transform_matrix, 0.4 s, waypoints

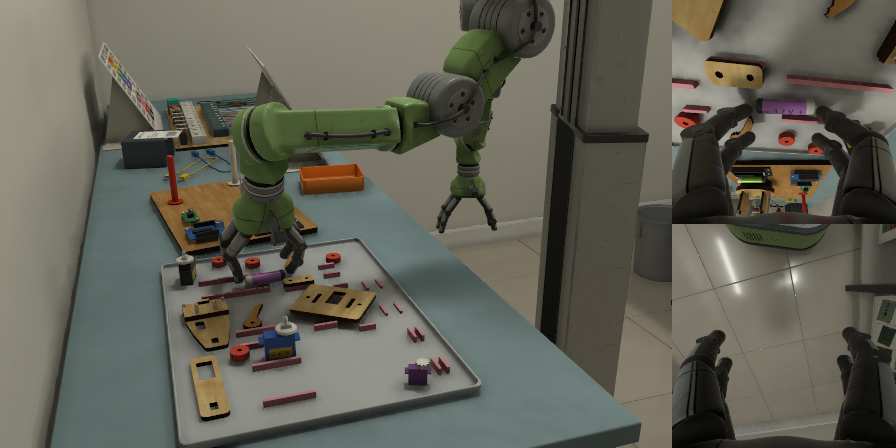R 71 -458 601, 0 0 -100, 99 13 0, 126, tips 18 -74 147, 18 74 147, -18 74 147, -18 -74 147. L 494 352 851, 14 -31 -94, 91 41 0, 70, tips 18 43 147, 18 -43 147, -18 -43 146, -18 43 146. Base. Camera 284 1371 1314, 8 -93 -36, -100 -7 -3
right matrix: -0.131 0.991 0.000 0.071 0.991 0.131 0.001 -0.458 0.001 0.000 -1.000 0.601; gripper: 0.126; thumb: 0.018 -0.074 0.147; index: 0.018 0.074 0.147; middle: -0.018 0.074 0.147; ring: -0.018 -0.074 0.147
left matrix: -0.385 0.913 0.139 0.494 0.857 0.409 -0.312 0.352 -0.342 -0.001 -0.940 0.851; gripper: 0.070; thumb: 0.018 0.043 0.147; index: 0.018 -0.043 0.147; middle: -0.018 -0.043 0.146; ring: -0.018 0.043 0.146
base: 0.000 0.000 0.000

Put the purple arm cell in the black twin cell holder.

right matrix: -0.131 0.991 0.000 0.070 0.991 0.131 0.002 -0.458 0.002 0.000 -1.000 0.601
left matrix: -0.384 0.912 0.141 0.494 0.858 0.409 -0.311 0.352 -0.341 0.001 -0.940 0.850; gripper: 0.054; thumb: 0.018 0.032 0.147; index: 0.018 -0.032 0.147; middle: -0.018 -0.032 0.146; ring: -0.018 0.032 0.146
